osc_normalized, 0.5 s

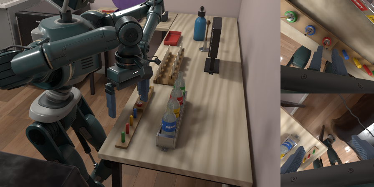R 402 -388 344, 0 0 -100, -50 -86 0, 110. L 306 106 112, 1 0 -100, 41 -91 1, 22. Base. Camera 604 -1051 773, -22 84 -49, 97 26 2

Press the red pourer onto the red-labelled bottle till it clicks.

[0.000, 0.000, 0.000, 0.000, 0.000, 0.000, -1.00, -0.019, -0.003, -0.254, 0.000, 0.000, 0.000, 0.60, 0.000, 0.000, 0.000]
